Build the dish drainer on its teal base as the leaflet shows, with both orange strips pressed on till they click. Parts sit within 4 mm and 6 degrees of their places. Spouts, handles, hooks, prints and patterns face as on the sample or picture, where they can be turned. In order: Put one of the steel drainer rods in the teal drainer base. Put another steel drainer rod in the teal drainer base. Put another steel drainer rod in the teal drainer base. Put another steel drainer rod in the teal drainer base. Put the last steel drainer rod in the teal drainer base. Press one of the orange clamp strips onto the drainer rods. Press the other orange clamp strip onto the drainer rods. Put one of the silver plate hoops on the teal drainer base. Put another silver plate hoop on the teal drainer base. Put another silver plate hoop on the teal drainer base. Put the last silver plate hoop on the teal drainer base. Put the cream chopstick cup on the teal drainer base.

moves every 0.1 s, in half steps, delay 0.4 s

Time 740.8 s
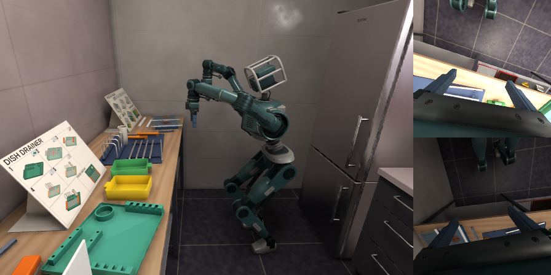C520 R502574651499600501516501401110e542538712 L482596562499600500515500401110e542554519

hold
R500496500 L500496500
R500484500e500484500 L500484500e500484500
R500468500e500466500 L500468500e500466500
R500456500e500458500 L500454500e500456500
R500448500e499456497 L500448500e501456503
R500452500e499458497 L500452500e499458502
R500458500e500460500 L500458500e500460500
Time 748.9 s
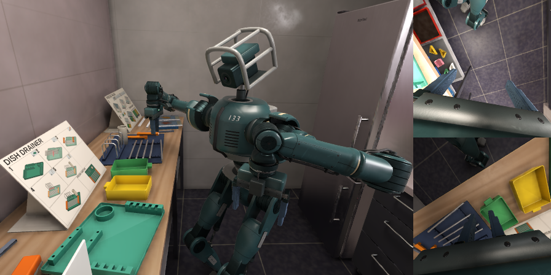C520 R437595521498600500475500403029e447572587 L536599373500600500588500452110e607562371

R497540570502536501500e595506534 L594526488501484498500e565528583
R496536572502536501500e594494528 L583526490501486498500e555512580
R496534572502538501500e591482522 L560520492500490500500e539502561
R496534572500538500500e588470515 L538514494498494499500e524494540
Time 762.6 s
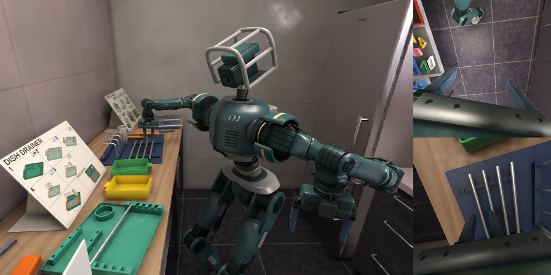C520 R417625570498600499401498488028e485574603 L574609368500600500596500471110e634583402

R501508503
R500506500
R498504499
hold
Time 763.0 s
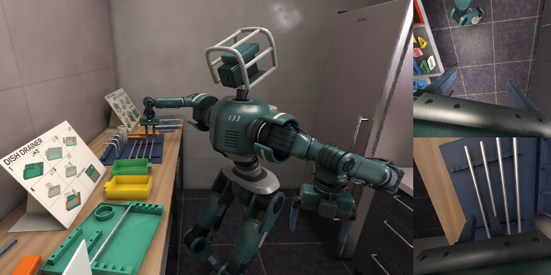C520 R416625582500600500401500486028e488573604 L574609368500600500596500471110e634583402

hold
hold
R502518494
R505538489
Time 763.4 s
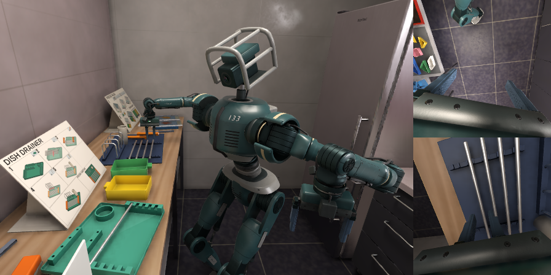C520 R416627582500600500401500486028e488573604 L574609368500600500596500471110e634583402

R505550484e500508500
R505552484e500510500
R502544489e500510500
R502536494e496504499
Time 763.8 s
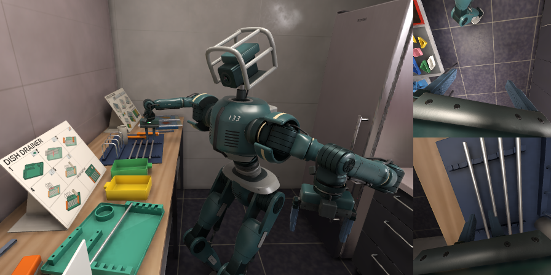C520 R416631581500600500401500486028e488573604 L574609368500600500596500471110e634583402

R501530498
R500522500
R500512500
hold
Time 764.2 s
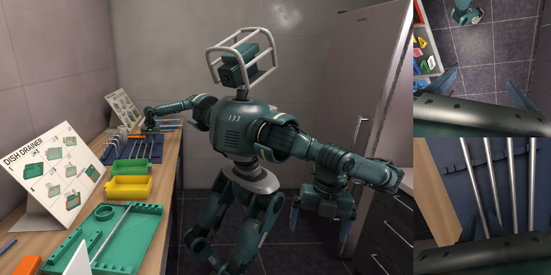C520 R417641578500600500401500486028e487574603 L574609368500600500596500471110e634583402

hold
R500500500502500501472
hold
hold
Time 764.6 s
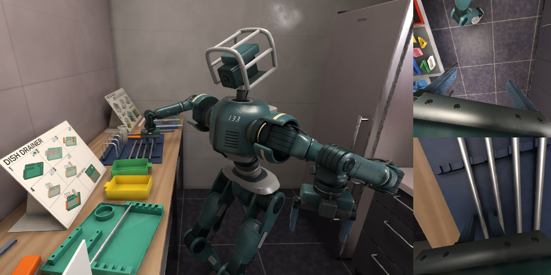C520 R417644578500600500401500486028e486574603 L574608368500600500596500471110e634583402

hold
hold
hold
hold
hold
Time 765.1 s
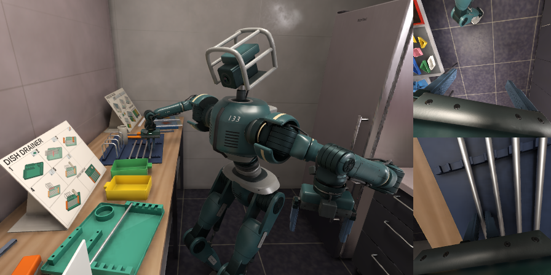C520 R417644578500600501401500486010e486574603 L574609368500600500596500471110e634583402

R500476500
R501450498
R500428493e511498502
R501416484e500498500
R503424466498502499500e493494500
R505442448e478494497
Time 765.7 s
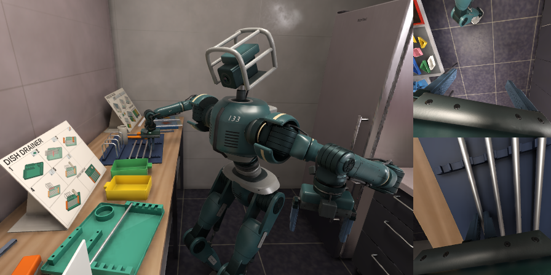C520 R417642578500600501401500486009e487574603 L574608368500600500596500471110e634583402

R505464427500504500500e467498495
R507482409500504500500e455498492
R507494399498504499500e444494490
R510500394498504499500e436496484 Le498498499
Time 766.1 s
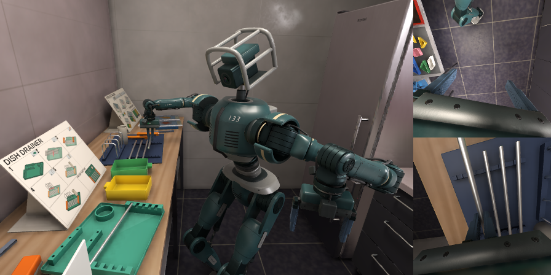C520 R418624573499600500401499486009e486572603 L574608368500600500596500471110e634583402

R511500392498504499500e427498476
R510498394500506500500
R509500396500506500500
R510500394498504499500
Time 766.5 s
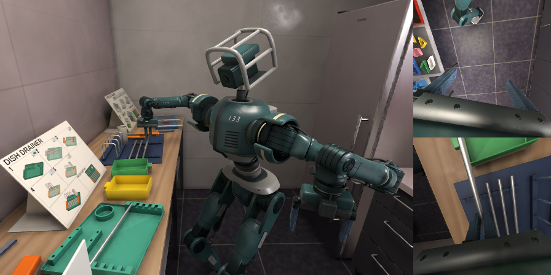C520 R419620556499600501401500489009e477572602 L574609368500600500596500471110e634584402

R510500394498504499500
R510500394498506499500
R510500394
R509500396499504502500
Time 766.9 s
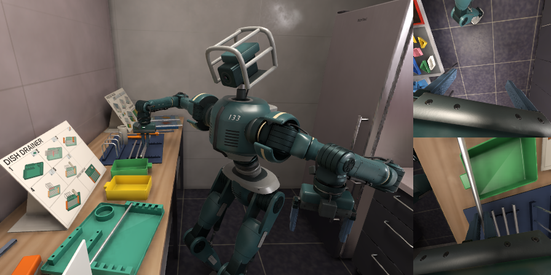C520 R421620532499600501400499493009e460570595 L574609368500600500596500471110e634582402

R509498396499506502500
R510498394500506500500
R510500394500504500500
R509500396498504499500e456488397
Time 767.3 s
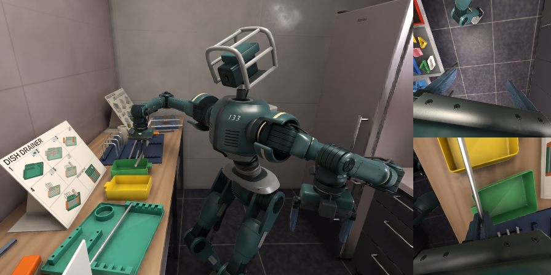C520 R422620508500600501400500496009e440567581 L574609368500600500596500471110e634582402

R509498396498504499500e464486398
R509498396499504502500
R510500394499504502500
R509500396500506500500
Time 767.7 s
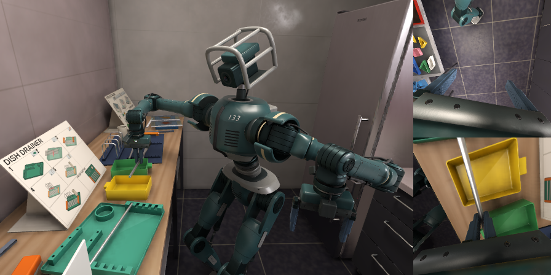C520 R425620481500600501400500500009e422565553 L574609368500600500596500471110e634583402

R507500395
R507500395497504501500
R509500396497506501500
R509502396499504502500
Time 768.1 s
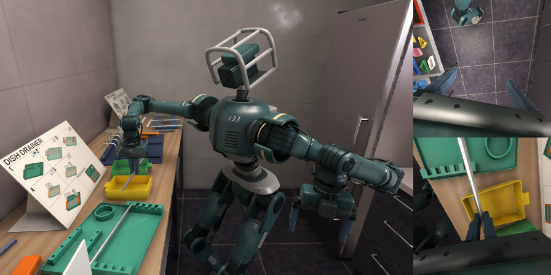C520 R426620458500600501400500504009e417564529 L574608368500600500596500471110e634583402

R508508393499504502500
R507512395499504502500
R507518399499504502500
R506528403499504502500
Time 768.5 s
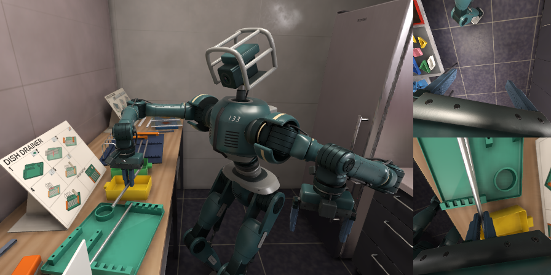C520 R428620434500600501400500508009e420565506 L574608368500600500596500471110e634583402

R503538423
R501542448499502502500
R499538473
R498530489
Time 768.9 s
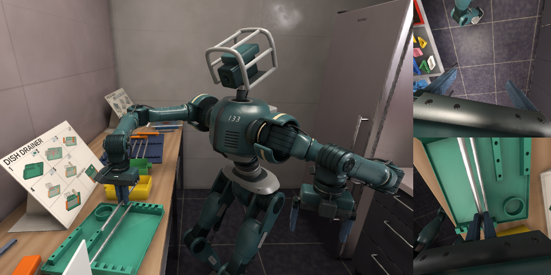C520 R430623411500600501401500511009e430568483 L574608368500600500596500471110e634583402

R498520499
R497512501
R497506501
hold
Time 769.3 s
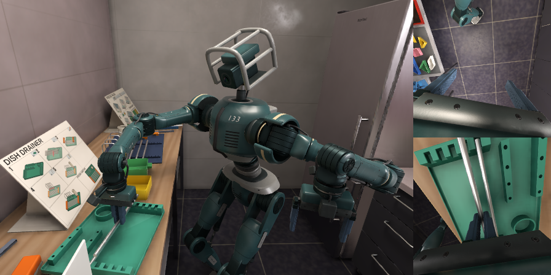C520 R431632401499600501401499513009e437572475 L574609368500600500596500471110e634583402

hold
hold
R502512501
R503524502
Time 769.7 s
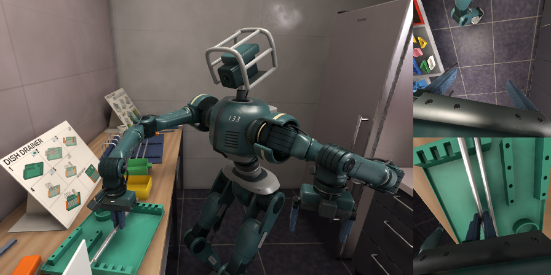C520 R431634401499600501401499513009e437573475 L574609368500600500596500471110e634583402

R502524501
R500518500
R500516500
R500516500
hold
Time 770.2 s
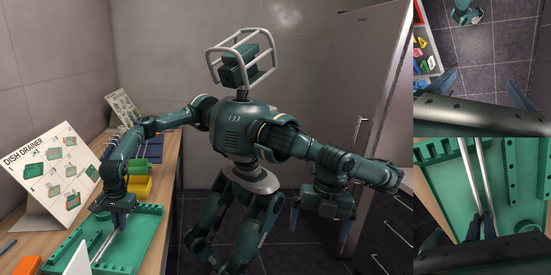C520 R431637401499600501401499513009e437574475 L574609368500600500596500471110e634583402

hold
R500504500498500499510
R500504500498500499506
R500504500500500500500
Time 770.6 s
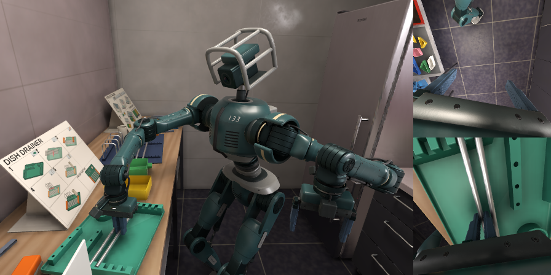C520 R431641401499600501401499513009e437576475 L574608368500600500596500471110e634583402

hold
R500498500
hold
hold
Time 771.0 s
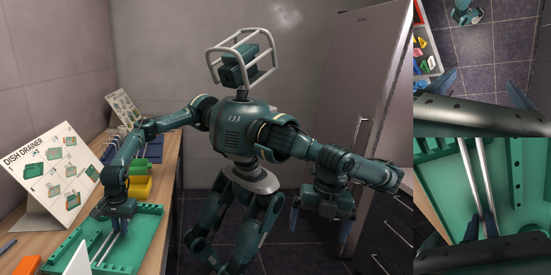C520 R431641401500600500401500513015e437577475 L574609368500600500596500471110e634583402

hold
R500478500
R501456503
R497450515
R496458531500498500513
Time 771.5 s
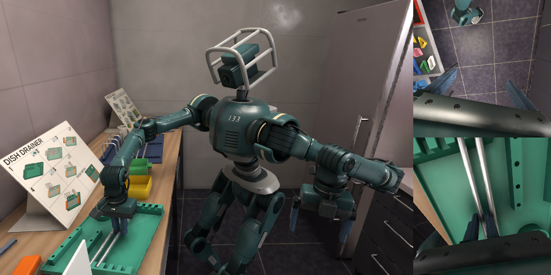C520 R431641401500600501401500513015e437577475 L574609368500600500596500471110e634583402

R491468561501496498500
R488474588
R485482603500496500500
R485488607500494500500
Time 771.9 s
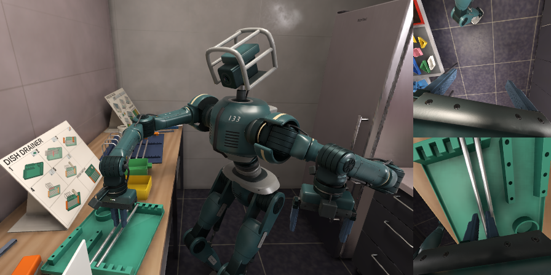C520 R431631405499600500401499512015e433571479 L574609368500600500596500471110e634583402

R485492607501496498500e463490603
R483496609501496498500e472490604
R485498610501496498500e481490605
R486500608501496498500e489496608
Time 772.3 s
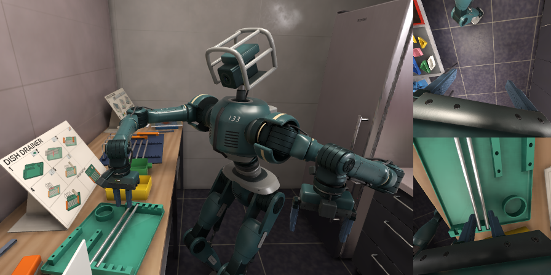C520 R428627423499600500400499509028e424569495 L574609368500600500596500471110e634583402

R485500607501494498500
R483500609
R483500609501496498500
R485500607500494500500
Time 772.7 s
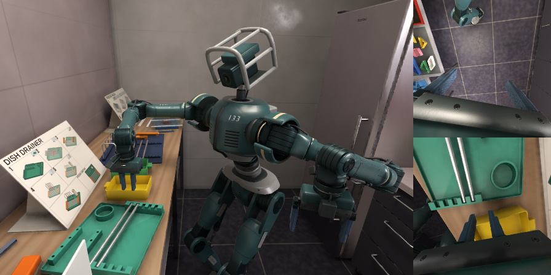C520 R424626450499600500400500506028e417567525 L574609368500600500596500471110e634583402

R485500607502494501500
R485498607503496499500
R483498606501496498500
R483500606500496500500
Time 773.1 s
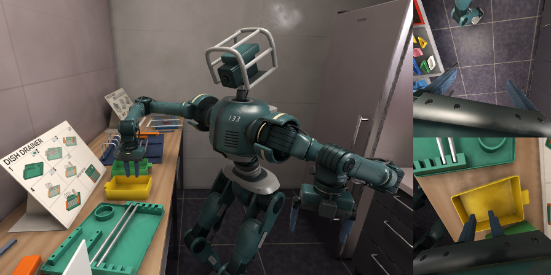C520 R421626474500600499400500502028e421567549 L574609368500600500596500471110e634583402

R483500606500496500500
R483498606500494500500
R485498607
R485500607502496501500
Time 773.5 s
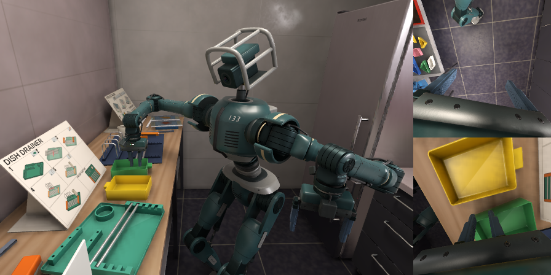C520 R418626495500600500400500499028e428568566 L574609368500600500596500471110e634583402

R483500606502496501500
R483498606502496501500e573510548 Le498500499
R483498606500494500500
R483500606500494500500
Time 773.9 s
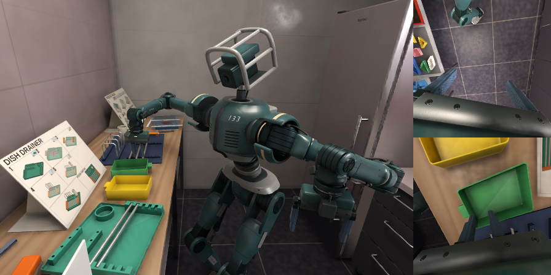C520 R415626522500600499400500495028e449569589 L574609368500600500596500471110e634583402

R485500607503496499500
R483498606502496501500e553508518
R483498606502494501500
R485500603
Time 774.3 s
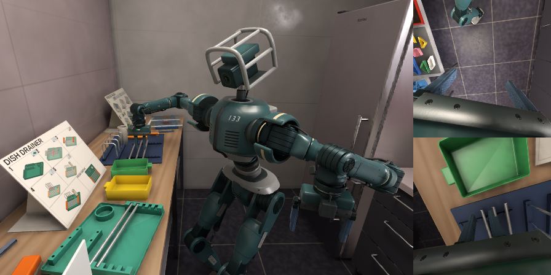C520 R411625542500600499400500491028e462570596 L574608368500600500596500471110e634583402

R487500589500496500500
R490500570500496500500
R492502548
R494504527e506506502
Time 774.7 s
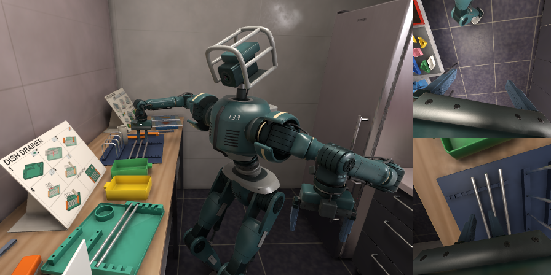C520 R408625566500600500401500488028e474571601 L574608368500600500596500471110e634582402

R498506511
R501508503
R500506500
R500504500
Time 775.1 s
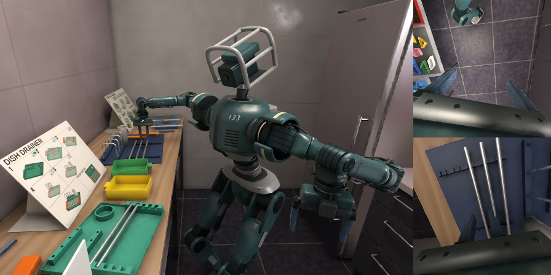C520 R406626580500600499401500486028e478571602 L574609368500600500596500471110e634582402

hold
hold
hold
R503518492
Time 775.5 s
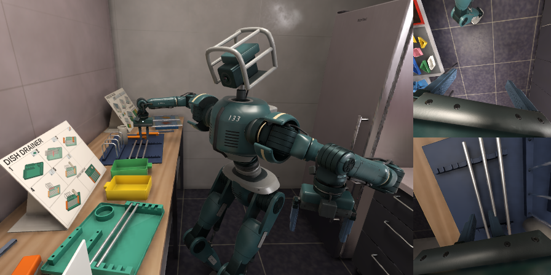C520 R406627581500600499401500486028e478571602 L574608368500600500596500471110e634583402

R506536487
R507548486502498501500
R507550486
R505544489e492508497
R502536494
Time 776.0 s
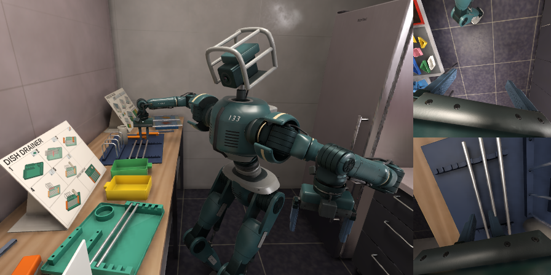C520 R407630580500600499401500486028e478571602 L574609368500600500596500471110e634583402

R501528498
R502522501
R500512500
hold
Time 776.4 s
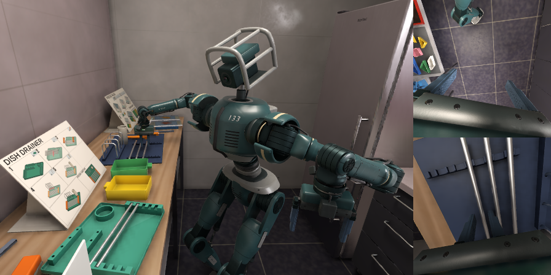C520 R408640577500600500401500485028e477572602 L574609368500600500596500471110e634583402

hold
R500500500500500500472
hold
hold
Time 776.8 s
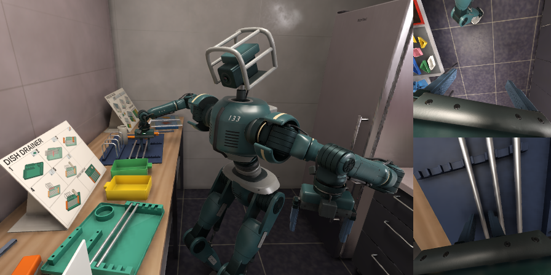C520 R408644577500600500401500485028e477572602 L574609368500600500596500471110e634583402

hold
hold
hold
hold
hold
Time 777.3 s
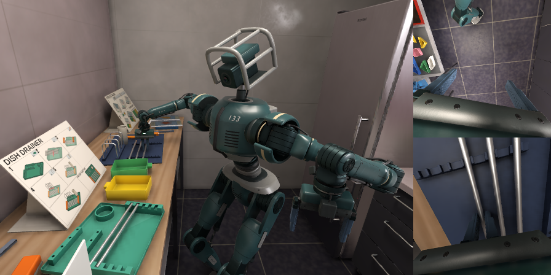C520 R408644577500600500401500485010e477572602 L574609368500600500596500471110e634583402

R498476499
R499448497
R503426492e506498502
R504416483e506500502
R506424466501502498500e496500499
R508442448e483500496
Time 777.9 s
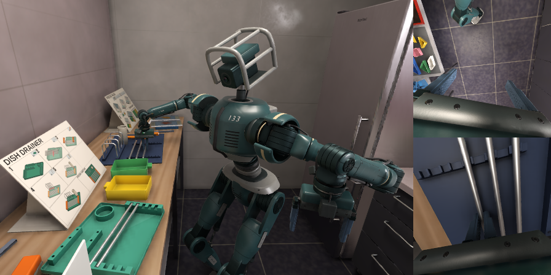C520 R408642577499600500401499485009e477571602 L574608368500600500596500471110e634583402

R511466426498504499500
R514484409498504499500
R517496401500504500500
R519500395500504500500
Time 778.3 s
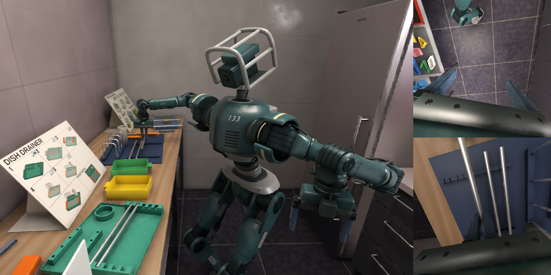C520 R409624571500600501401500486009e477571602 L574608368500600500596500471110e634583402

R520500393498504499500e440500475
R519500395498506499500e434502469
R519500395498506499500e429498463
R519500395498504499500
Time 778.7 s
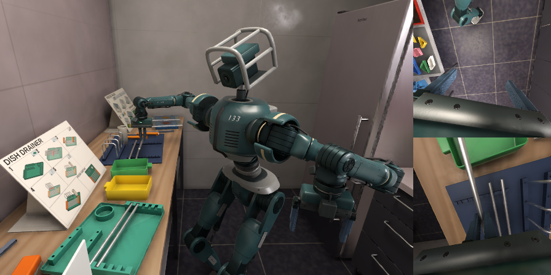C520 R412620551499600501401500489009e467569599 L574609368500600500596500471110e634583402

R519500395500504500500
R519500395500504500500
R519500395498504499500
R519500395498506499500
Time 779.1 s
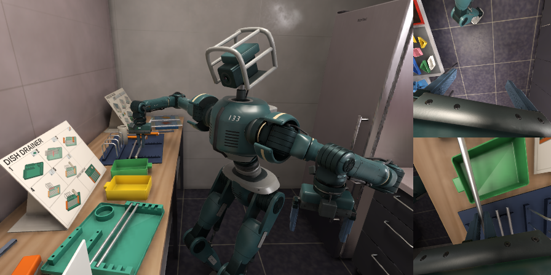C520 R415620530500600501400500493009e456569593 L574608368500600500596500471110e634583402

R519500395500506500500
R519500395500504500500e440492405
R519500395498504499500e449488399
R518500397497506501500
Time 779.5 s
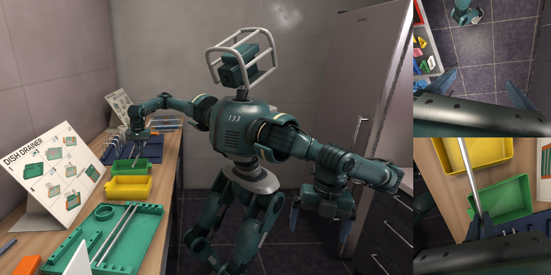C520 R420620504500600501400500496009e434568574 L574608368500600500596500471110e634583402

R518500397499504502500
R518500397500504500500
R517500394500504500500
R517500394499504502500
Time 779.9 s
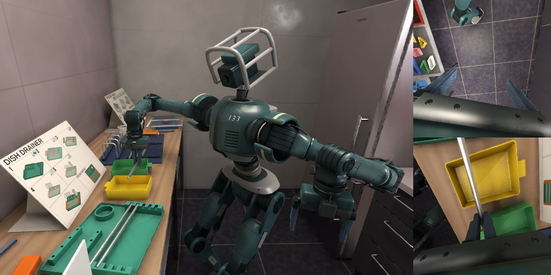C520 R423620483500600501400500500009e424566558 L574609368500600500596500471110e634583402

R519500395499504502500
R518500397498506499500
R518500397498506499500e516494400
R516504396499504502500
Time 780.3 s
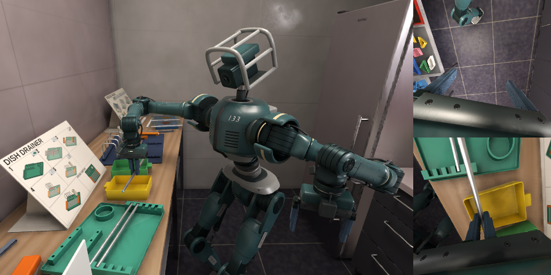C520 R427620460500600501400500503009e418566534 L574608368500600500596500471110e634583402

R516508396499504502500
R516514396499504502500
R517520398499504502500
R515528405499504502500
